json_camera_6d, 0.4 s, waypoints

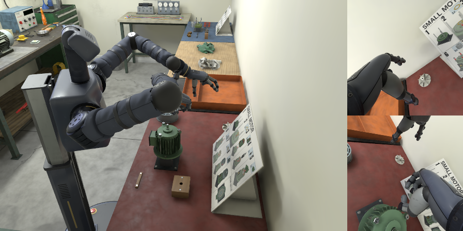R 34 -9 1235, 1 85 53, 88 -26 40, 10, tips 17 29 106, 18 64 108, 7 43 74, -10 41 66, -22 39 60. L 164 -121 1359, 37 77 51, -92 23 32, 96, tips 15 12 123, 23 -105 124, 7 -105 125, -10 -40 66, -22 -39 60. Base. Camera 873, -1 -84 -54
{"right": {"position": [0.034, -0.009, 1.235], "rotation": [-0.477, -0.463, 0.747, 0.879, -0.265, 0.397], "gripper": 0.010, "thumb": [0.017, 0.029, 0.106], "index": [0.018, 0.064, 0.108], "middle": [0.007, 0.043, 0.074], "ring": [-0.010, 0.041, 0.066], "little": [-0.022, 0.039, 0.060]}, "left": {"position": [0.164, -0.121, 1.359], "rotation": [-0.130, 0.591, -0.796, -0.920, 0.228, 0.319], "gripper": 0.096, "thumb": [0.015, 0.012, 0.123], "index": [0.023, -0.105, 0.124], "middle": [0.007, -0.105, 0.125], "ring": [-0.010, -0.040, 0.066], "little": [-0.022, -0.039, 0.060]}, "base": [0.000, 0.000, 0.000]}

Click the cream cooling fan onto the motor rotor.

{"right": {"position": [0.036, -0.006, 1.231], "rotation": [-0.481, -0.463, 0.744, 0.877, -0.267, 0.400], "gripper": 0.010, "thumb": [0.017, 0.028, 0.107], "index": [0.017, 0.065, 0.108], "middle": [0.007, 0.043, 0.074], "ring": [-0.010, 0.041, 0.066], "little": [-0.021, 0.039, 0.059]}, "left": {"position": [0.168, -0.118, 1.363], "rotation": [-0.129, 0.588, -0.798, -0.921, 0.226, 0.316], "gripper": 0.090, "thumb": [0.015, -0.002, 0.124], "index": [0.024, -0.098, 0.125], "middle": [0.007, -0.097, 0.125], "ring": [-0.010, -0.040, 0.066], "little": [-0.021, -0.039, 0.059]}, "base": [0.000, 0.000, 0.000]}
